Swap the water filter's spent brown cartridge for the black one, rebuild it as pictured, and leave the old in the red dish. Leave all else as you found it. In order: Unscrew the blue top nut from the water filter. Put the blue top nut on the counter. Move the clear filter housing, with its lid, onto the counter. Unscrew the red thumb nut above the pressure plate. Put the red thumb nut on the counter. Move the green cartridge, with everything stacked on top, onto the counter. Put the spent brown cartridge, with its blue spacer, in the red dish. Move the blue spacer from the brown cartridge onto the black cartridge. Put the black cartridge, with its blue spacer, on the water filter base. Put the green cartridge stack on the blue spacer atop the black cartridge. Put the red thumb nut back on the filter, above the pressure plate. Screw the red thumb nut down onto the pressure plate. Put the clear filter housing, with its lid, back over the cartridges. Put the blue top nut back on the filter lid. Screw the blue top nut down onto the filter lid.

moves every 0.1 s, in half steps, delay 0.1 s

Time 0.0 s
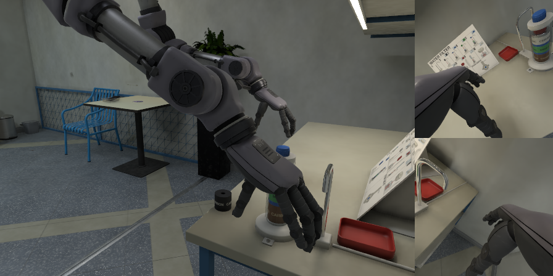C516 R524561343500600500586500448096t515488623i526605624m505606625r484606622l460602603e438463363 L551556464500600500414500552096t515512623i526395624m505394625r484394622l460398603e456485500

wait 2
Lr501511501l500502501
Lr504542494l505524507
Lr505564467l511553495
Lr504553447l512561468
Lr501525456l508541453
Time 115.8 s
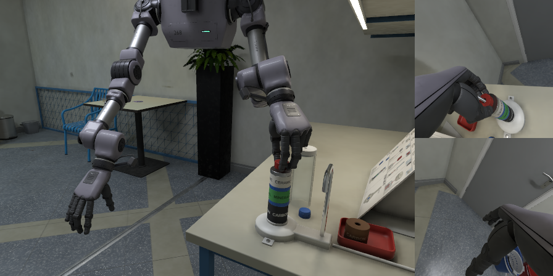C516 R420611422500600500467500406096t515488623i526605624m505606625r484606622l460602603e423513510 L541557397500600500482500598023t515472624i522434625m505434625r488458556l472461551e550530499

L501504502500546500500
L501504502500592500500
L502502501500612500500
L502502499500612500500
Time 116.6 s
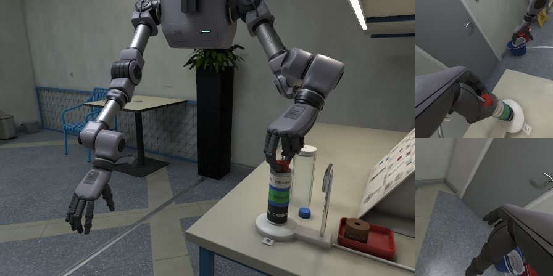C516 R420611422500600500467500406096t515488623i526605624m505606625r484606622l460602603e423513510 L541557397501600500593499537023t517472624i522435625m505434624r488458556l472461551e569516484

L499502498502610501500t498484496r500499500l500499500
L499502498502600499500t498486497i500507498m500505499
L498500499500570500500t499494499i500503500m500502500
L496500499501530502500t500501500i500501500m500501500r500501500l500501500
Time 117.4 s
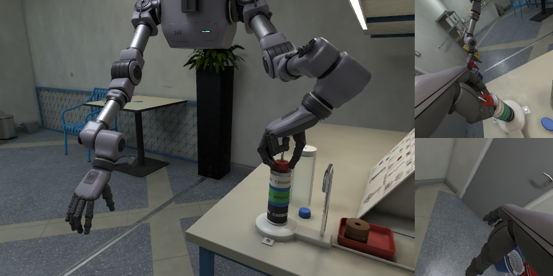C516 R420611422500600500467500406096t515488623i526605624m505606625r484606622l460602603e423513510 L541558397500600500594500467027t518475625i522433625m505433625r488458556l473461551e554501464

Lt499505499i501493500m500494500r500500502l500500502
Lt498510500i501490500m500490501r500501505l500501505
Lt497515499i501488500m500488501r500502507l500502505
Lt498512500i501489500m500488501r500502506l500501505
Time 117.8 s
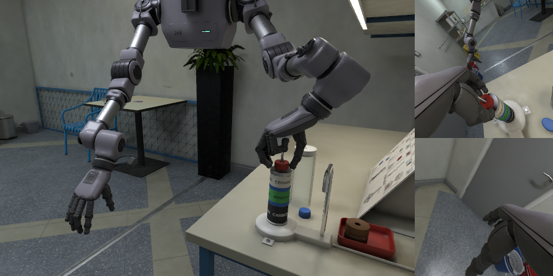C516 R420611422500600500467500406096t515488623i526605624m505606625r484606622l460602603e423513510 L541558397500600500594500467046t516484624i523424626m505423625r489459561l473462555e554501464

Li501492500r500501505l500500504
Lm500496500r500500503
hold
hold
hold
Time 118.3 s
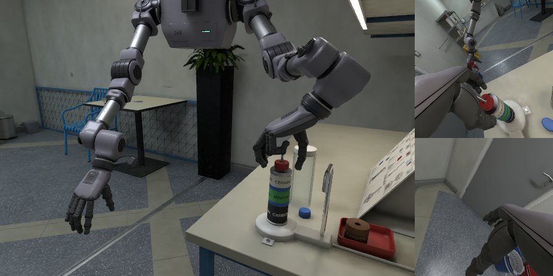C516 R420611422500600500467500406096t515488623i526605624m505606625r484606622l460602603e423513510 L541558397500600500594500467061t515491624i524416626m505416625r489460566l473462559e554501464

L500500500500496500500t500499500
L502500499499468498500
L502502499499434498500
L501502504500414500500
L499500502499410502500
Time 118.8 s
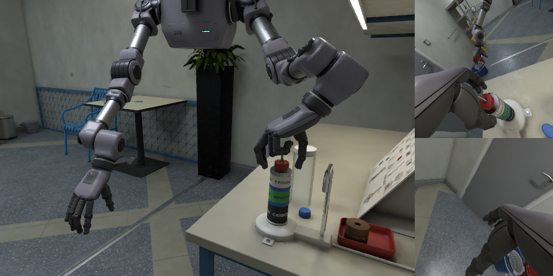C516 R420611422500600500467500406096t515488623i526605624m505606625r484606622l460602603e422512510 L541558397501600500600499490060t515491624i524416626m505416625r489460566l473462559e560507471

L498500501499410502500
L500500500499408502500
L500500500499410502500
L496500499498410501500
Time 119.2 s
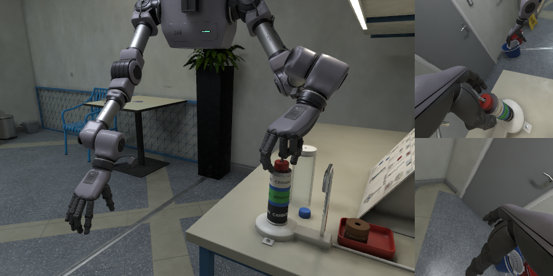C516 R420611422500600500467500406096t515488623i526605624m505606625r484606622l460602603e422512510 L541558397501600501584499555060t515490624i524416626m505416625r489460566l473462559e570518487

L476502490498438501500
L454502478
L479500469
L522500469499500498500
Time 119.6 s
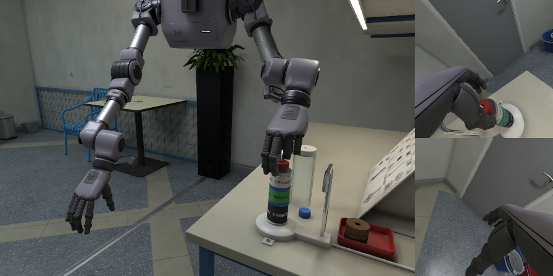C516 R419611422500600500467500406096t515488623i526605624m505606625r484606622l460602603e423513510 L535558394499600500552500585061t515492624i524416626m505416625r489460566l473462559e560524491

L532500460
L511498445t496494501
L473496449t496490501
L444496472t500488501
